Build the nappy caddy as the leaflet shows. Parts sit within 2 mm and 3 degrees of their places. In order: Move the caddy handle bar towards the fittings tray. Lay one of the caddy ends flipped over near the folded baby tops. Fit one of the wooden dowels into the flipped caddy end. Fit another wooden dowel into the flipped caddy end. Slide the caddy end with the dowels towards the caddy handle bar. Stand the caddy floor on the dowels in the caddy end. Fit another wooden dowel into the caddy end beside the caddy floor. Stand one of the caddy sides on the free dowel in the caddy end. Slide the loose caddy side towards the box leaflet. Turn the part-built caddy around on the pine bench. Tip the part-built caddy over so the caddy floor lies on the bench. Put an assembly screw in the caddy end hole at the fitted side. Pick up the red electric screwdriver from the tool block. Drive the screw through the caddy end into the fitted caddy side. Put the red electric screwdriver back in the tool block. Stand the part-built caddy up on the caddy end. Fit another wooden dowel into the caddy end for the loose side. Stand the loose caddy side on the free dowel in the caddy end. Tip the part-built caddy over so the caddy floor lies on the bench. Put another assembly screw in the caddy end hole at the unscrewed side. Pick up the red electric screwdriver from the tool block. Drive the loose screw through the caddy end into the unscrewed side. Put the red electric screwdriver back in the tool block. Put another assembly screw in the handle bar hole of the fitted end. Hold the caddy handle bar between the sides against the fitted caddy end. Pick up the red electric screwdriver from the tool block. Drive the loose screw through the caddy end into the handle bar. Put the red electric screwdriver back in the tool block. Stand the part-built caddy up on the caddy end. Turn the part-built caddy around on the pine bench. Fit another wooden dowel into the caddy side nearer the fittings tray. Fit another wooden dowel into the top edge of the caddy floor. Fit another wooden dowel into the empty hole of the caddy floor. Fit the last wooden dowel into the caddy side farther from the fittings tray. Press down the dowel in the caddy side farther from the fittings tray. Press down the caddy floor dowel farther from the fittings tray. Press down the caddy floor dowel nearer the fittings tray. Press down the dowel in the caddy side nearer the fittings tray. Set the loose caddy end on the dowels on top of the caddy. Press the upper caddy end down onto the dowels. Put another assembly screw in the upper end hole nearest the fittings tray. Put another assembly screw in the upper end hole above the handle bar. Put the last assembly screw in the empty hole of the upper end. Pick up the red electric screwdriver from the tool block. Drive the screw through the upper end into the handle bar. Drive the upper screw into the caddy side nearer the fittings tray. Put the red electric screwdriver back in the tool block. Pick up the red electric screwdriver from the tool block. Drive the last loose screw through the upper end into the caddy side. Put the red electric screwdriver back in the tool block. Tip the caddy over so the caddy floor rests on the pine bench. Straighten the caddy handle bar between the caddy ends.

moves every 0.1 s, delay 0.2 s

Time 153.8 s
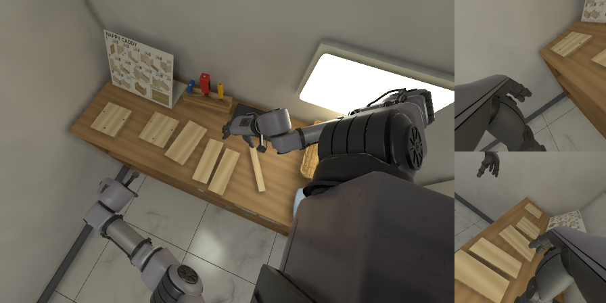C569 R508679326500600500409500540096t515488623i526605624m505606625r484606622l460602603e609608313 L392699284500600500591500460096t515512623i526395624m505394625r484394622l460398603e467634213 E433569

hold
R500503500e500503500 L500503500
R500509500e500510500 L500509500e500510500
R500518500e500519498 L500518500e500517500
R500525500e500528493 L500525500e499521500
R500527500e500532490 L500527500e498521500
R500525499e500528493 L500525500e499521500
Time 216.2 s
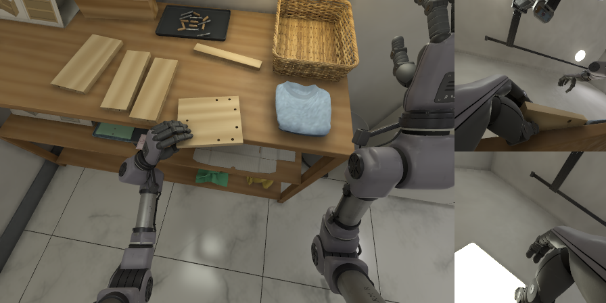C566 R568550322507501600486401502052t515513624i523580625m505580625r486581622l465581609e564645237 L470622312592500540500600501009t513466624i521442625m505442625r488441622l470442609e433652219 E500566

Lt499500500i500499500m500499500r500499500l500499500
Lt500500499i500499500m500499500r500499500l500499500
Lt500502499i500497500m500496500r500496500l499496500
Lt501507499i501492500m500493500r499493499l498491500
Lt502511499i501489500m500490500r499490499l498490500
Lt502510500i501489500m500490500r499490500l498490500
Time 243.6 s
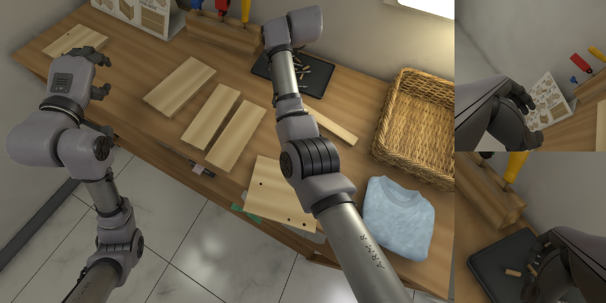C566 R542627385500600500517500599006t516531609i522561609m505544575r489540567l473538559e536594282 L424590338497568574490573432037t515479624i523427625m505427625r487427621l467427610e427643243 E500566

R499515500
R500508500
R500503500
hold
hold
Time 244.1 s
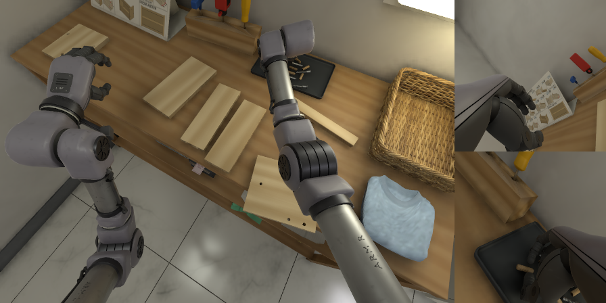C566 R541633385500600500516500599006t516532608i522561609m505544575r489540567l473538559e536596281 L424590338497568574490573433037t515479624i523427625m505427625r487427621l467427610e427643243 E500566

hold
hold
hold
hold
R500501500t499499500
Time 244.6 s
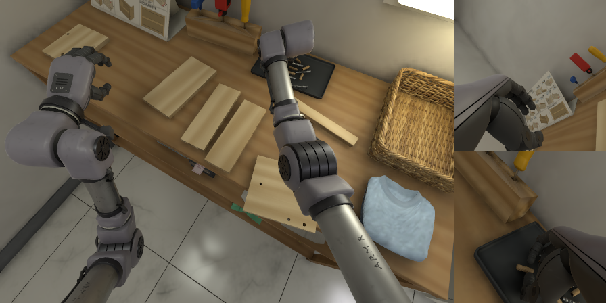C566 R541633385500600500516500599006t516532608i522561609m505544575r489540567l473538559e536596281 L424590338497568574490573433037t515479624i523427625m505427625r487427621l467427610e427643243 E500566

hold
hold
Rt500502501i500498501
Rt500505500i499496500
hold
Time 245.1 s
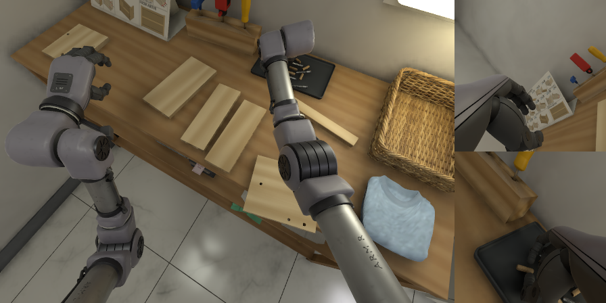C566 R541633385500600500516500599006t515531608i522561609m505544575r489540567l473538559e536596281 L424590338497568574490573433037t515479624i523427625m505427625r487427621l467427610e427643243 E500566

Rt500504500i499495500
R500502500i499495500
Rt500502500
Rt500498500i500501500
R500501499t501501499i500499499m500500498r500500498
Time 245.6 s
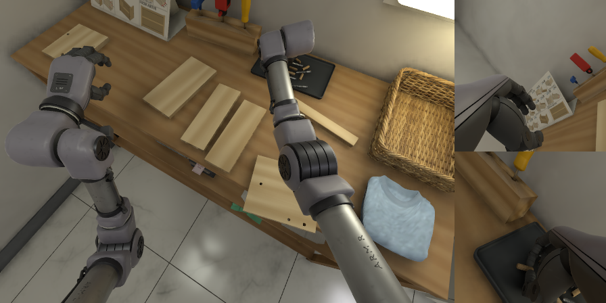C566 R541633385500600500516500599000t515536608i522554609m505544575r489540567l473538559e536596281 L424590338497568574490573433037t515479624i523427625m505427625r487427621l467427610e427643243 E500566

Rt501502498i500497498m500500497r500500497l500500497
Rt501503499
Rm500500497r500500497
Rt500503499m500500497r500500497l500500498
Rm500500497l500500498
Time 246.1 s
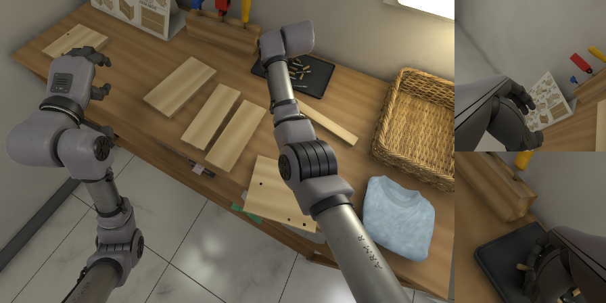C566 R541633385500600500516500599000t516536607i521554608m505544571r489540563l473538556e536596281 L424590338497568574490573433037t515479624i523427625m505427625r487427621l467427610e427643243 E500566

R500499500m500500497r500500497l500500498
R500496500m500500497l500501498
R500492500
R500490500i500497499m500500497r500501498
R500487500m500501498l500501499
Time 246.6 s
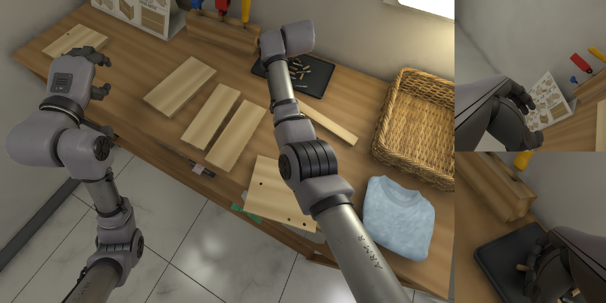C566 R541632385500600500516500599000t515537607i521554609m505544567r489540559l473538553e536595281 L424590338497568574490573433037t515479624i523427625m505427625r487427621l467427610e427643243 E500566

R500481500
R500477500t501503499r500501499l500501499
R500485500
R499494500
hold
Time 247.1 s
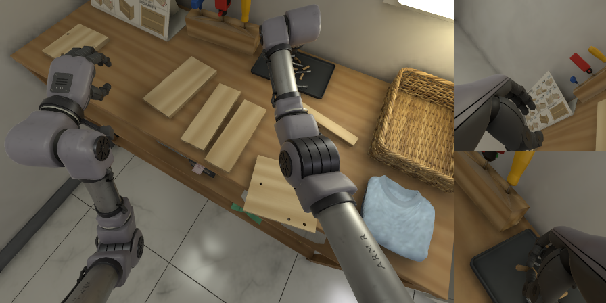C566 R541623385500600500516500599000t515537607i521553609m505545565r488542557l472540552e536592282 L424590338497568574490573433037t515479624i523427625m505427625r487427621l467427610e427643243 E500566

hold
R497492504504494498500
R493483508508487495500
R489473509511481492500
R487469506513478491500
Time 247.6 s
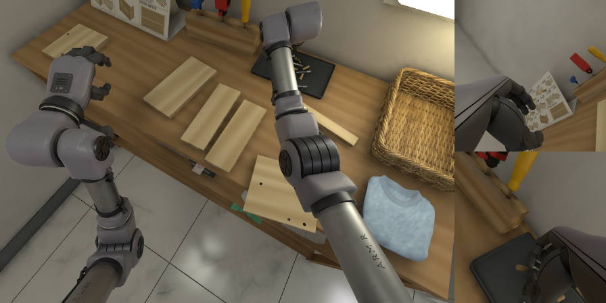C566 R540620387503600505508494600000t515537607i521554609m505545565r488542557l472540552e536593282 L424590338497568574490573433037t515479624i523427625m505427625r487427621l467427610e427643243 E500566

R486466503515477491500
R486467499514477491500
R486466495514476491500
R487467492514476491500
R487468488514476491500
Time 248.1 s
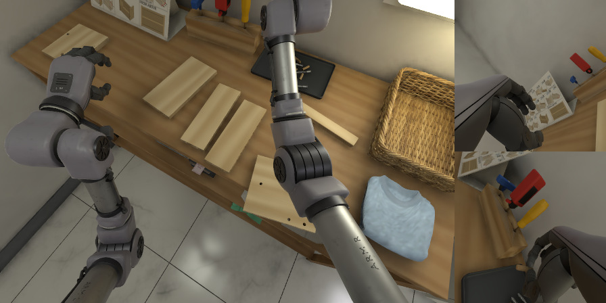C566 R533602389512594532466474590000t515537607i521554609m505545565r488542557l472540552e533597280 L424590338497568574490573432037t515479624i523427625m505427625r487427621l467427610e427643243 E500566

R487467485514476491500
R487467481514476491500
R488467478515476491500
R488468474514476491500
R488468471513476491500
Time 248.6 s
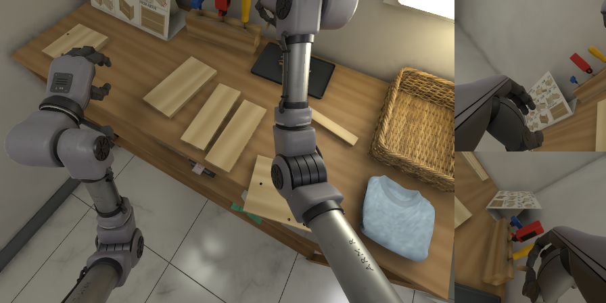C566 R526585382508580560428463559000t515537607i521554609m505545565r488542557l472540552e534603278 L424590338497568574490573432037t515479624i523427625m505427625r487427621l467427610e427643243 E500566

R488468468513476491500
R489468465514476491500
R490470464513478492500
R491474466511481493500
R493480472508485494500
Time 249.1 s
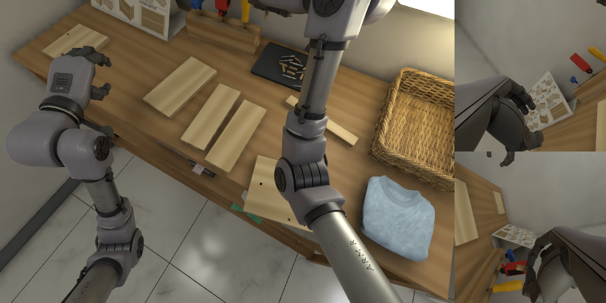C566 R519568366492563578406468515000t515537607i521554609m505545565r488542557l472540552e536605277 L424590338497568574490573432037t515479624i523427625m505427625r487427621l467427610e427643243 E500566

R495486479505489496500
R498493489502494498500t501503500i500496498
R500498496
hold
hold
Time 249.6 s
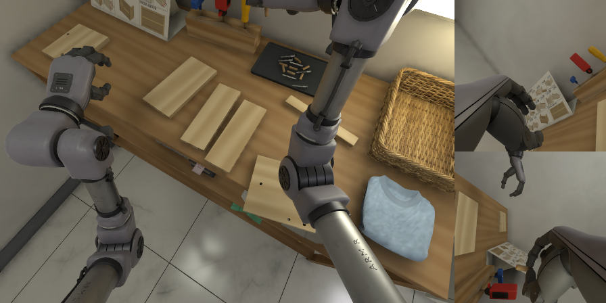C566 R517561357483556581403474497000t515537608i521553609m505545565r488542557l472540552e538604278 L424590338497568574490573433037t515479624i523427625m505427625r487427621l467427610e427643243 E500566

B499500499
B493503492
B483508479
B471514463
R499502496 B460519449
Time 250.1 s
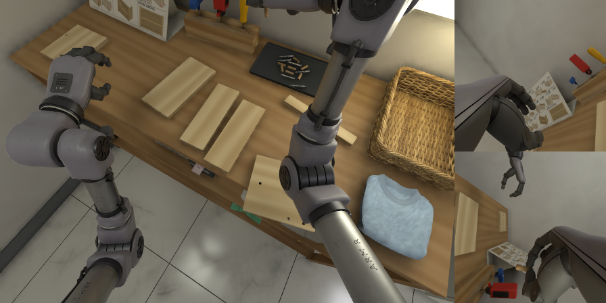C566 R517561357482556581404474497000t515537608i521553609m505545565r488542557l472540552e538605277 L424590339497567574490573433037t515479624i523427625m505427625r487427621l467427610e427643243 E500566

B450524438
B444527431
B442530427
B441531424
B443530426
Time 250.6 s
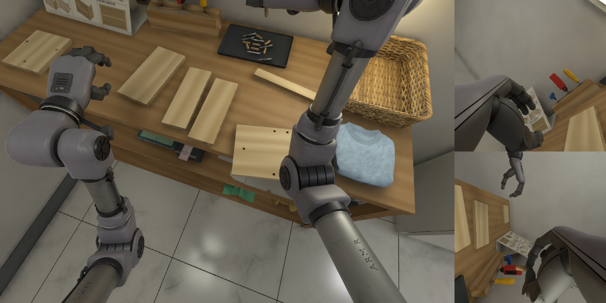C566 R517561357482557581404474497000t515537608i521553609m505545565r488542557l472540552e538604278 L424591338497568574490573432037t515479624i523427625m505427625r487427621l467427610e427643243 E500566

B447526433
B454522442
B465517456
B476512470
B489506485
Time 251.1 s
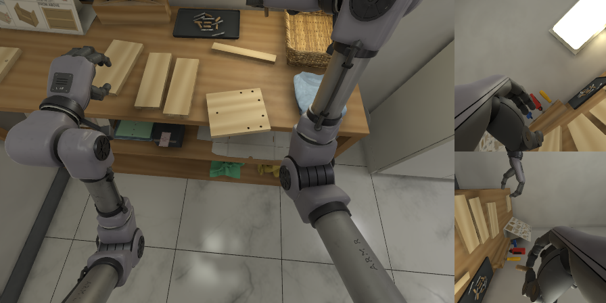C566 R517562357482557580404474497000t515537608i521553609m505545565r488542557l472540552e538604279 L424591338497568573490573432037t515479624i523427625m505427625r487427621l467427610e427643244 E500566

hold
hold
hold
hold
hold
